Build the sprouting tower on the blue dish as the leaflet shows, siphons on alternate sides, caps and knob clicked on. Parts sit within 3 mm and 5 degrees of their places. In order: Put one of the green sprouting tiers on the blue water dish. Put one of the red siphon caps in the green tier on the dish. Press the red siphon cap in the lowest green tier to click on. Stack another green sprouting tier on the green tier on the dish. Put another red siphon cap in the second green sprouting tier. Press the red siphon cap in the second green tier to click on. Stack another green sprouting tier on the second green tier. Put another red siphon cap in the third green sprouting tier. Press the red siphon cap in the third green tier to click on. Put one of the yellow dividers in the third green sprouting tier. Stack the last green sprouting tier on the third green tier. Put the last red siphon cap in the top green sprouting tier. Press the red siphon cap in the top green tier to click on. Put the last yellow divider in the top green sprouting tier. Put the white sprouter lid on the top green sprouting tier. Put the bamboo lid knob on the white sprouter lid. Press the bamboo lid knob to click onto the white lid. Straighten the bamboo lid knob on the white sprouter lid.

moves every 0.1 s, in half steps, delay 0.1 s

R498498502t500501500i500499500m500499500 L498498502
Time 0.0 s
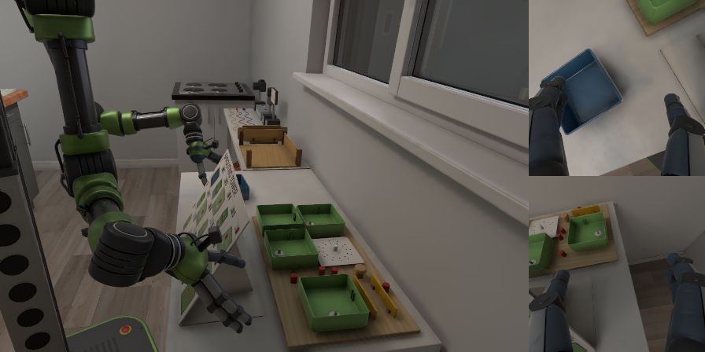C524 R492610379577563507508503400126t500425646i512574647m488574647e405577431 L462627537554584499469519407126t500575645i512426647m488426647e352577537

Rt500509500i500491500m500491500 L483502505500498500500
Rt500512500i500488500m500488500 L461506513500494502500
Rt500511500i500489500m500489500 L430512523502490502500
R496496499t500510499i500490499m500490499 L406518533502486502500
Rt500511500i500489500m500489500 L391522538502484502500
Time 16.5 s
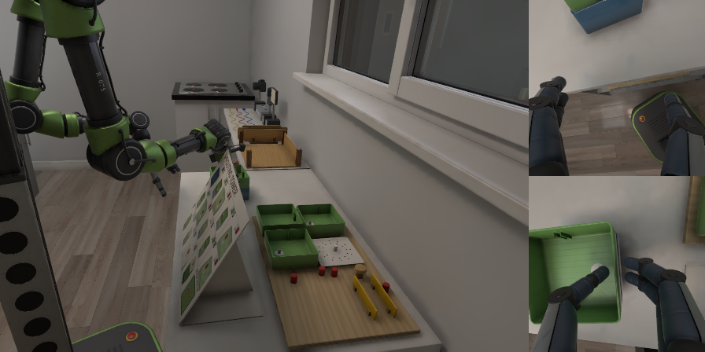C524 R476630541531594516531506405019t500481646i512517646m488518646e414573445 L415637547552584513494519402126t500575645i512426647m488426647e319568507

R511440496494482487500t500497500i500503501m500503501
R530452491491470482500
R554464486488462477500t500498500m500502500
R575476478486458477500i500501500
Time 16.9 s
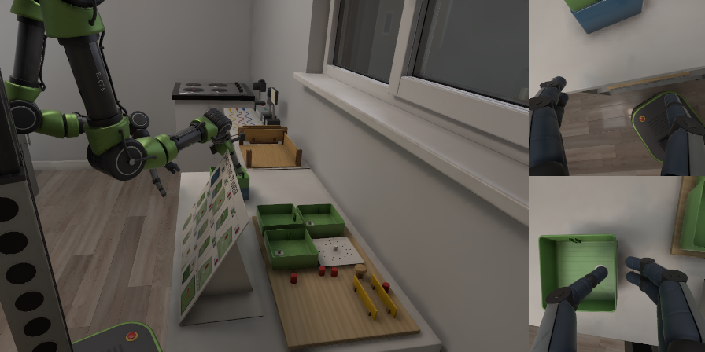C524 R478621541536592516541500409024t500479646i512520647m488520647e414573445 L415637547553584513494519402126t500575645i512426647m488426647e319568507

R591484470484456479500
R603490461483456481500
R609494453481456480500
R613498442481456482500
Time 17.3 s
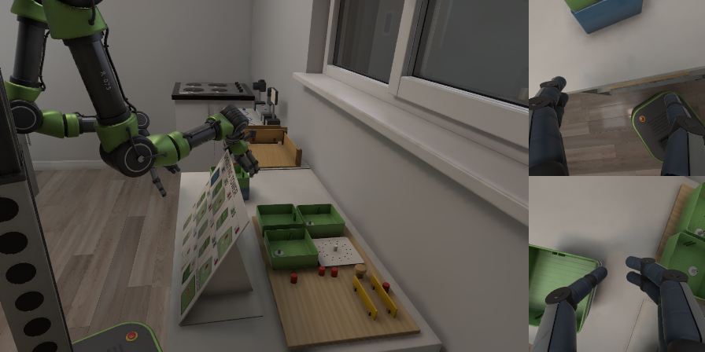C524 R493619536543588518561487422024t500479646i512520647m488520647e420572449 L415637547552584513494519402126t500575645i512426647m488426647e319568507

R612500436479454484500
R611502427478454486500
R608504423476454487500
R603506418475454491500
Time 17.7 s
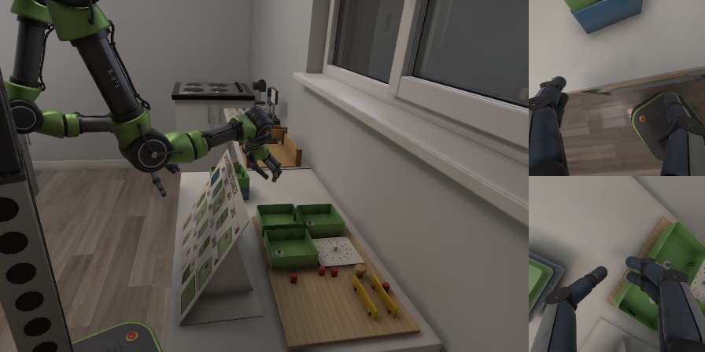C524 R511619526546587520576473441024t500479646i512520647m488520647e429570452 L415637547552584513494519402126t500575645i512426647m488426647e319568507

R600506413475454493500
R593506408474454495500
R588506403474456495500
R580508399476454496500
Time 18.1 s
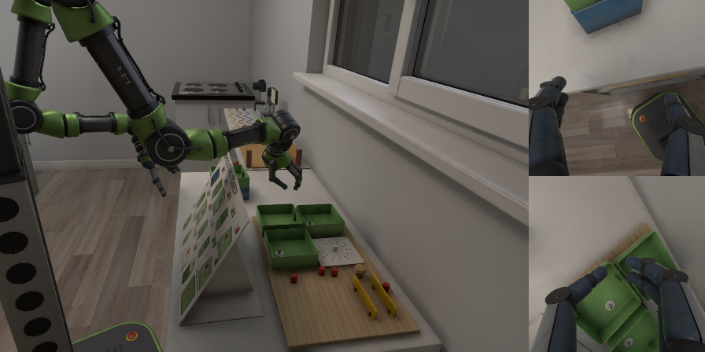C524 R527620513545587520587463467024t500479646i512520647m488520647e440566454 L415637547552584513494519402126t500575645i512426647m488426647e319568507

R575508396476454496500
R567508393476454496500
R562508390477454494500
R554508388477454492500
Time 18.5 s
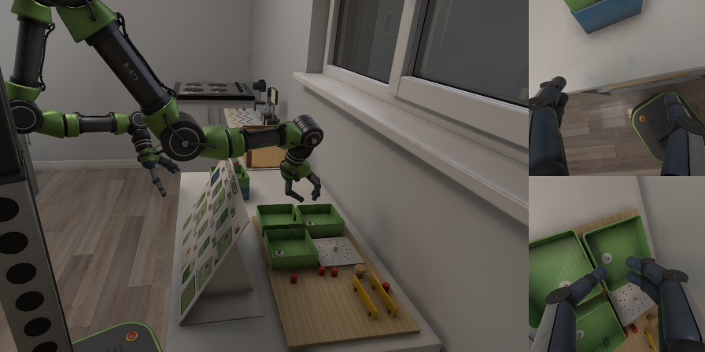C524 R539622496542589520591458495024t500479646i512520647m488520647e451561453 L415637547552584513494519402126t500575645i512426647m488426647e319568507

R546508387477454492500
R538508387477454494500
R528508385476454496500
R520508384474454497500
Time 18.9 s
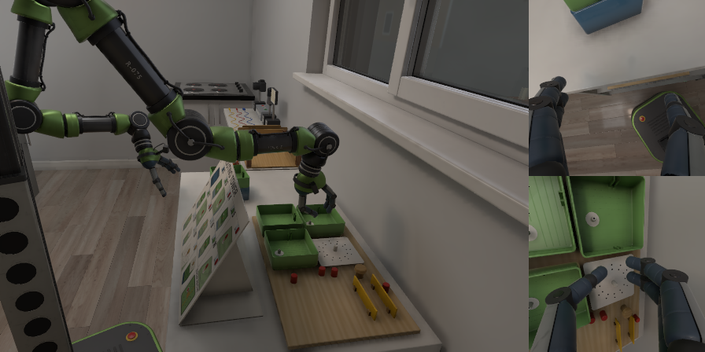C524 R547624478540589520587456523024t500479646i512520647m488520647e456559449 L415637547552584513494519402126t500575645i512426647m488426647e319568507

R512508384474454499500
R503506389475454503500
R493506395476456510500
R486504404478458518500
